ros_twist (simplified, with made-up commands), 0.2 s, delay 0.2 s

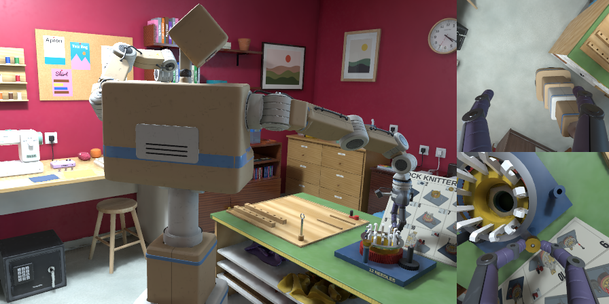R 312 -689 878, 1 0 -100, 99 16 1, 19, tips 0 -18 145, 0 17 146. L 454 279 1163, 0 0 -100, 0 -100 0, 126, tips 0 75 146, 0 -74 147. Base. Camera -1069 -448 1380, 95 26 -19, 27 -96 2

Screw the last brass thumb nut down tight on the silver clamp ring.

right_twist: {linear: {x: 0.000, y: 0.000, z: 0.000}, angular: {x: 0.00, y: 0.00, z: 0.00}}
right_gripper: {position: 0.026}
right_thumb: {thumb_x: 0.000, thumb_y: -0.038, thumb_z: 0.007}
right_index: {index_x: 0.000, index_y: 0.045, index_z: 0.009}
left_twist: {linear: {x: 0.000, y: 0.000, z: 0.000}, angular: {x: 0.00, y: 0.00, z: 0.00}}
left_gripper: {position: 0.126}
left_thumb: {thumb_x: 0.000, thumb_y: 0.000, thumb_z: 0.000}
left_index: {index_x: 0.000, index_y: 0.000, index_z: 0.000}
cmd_vel: {linear: {x: 0.000, y: 0.000}, angular: {z: 0.00}}
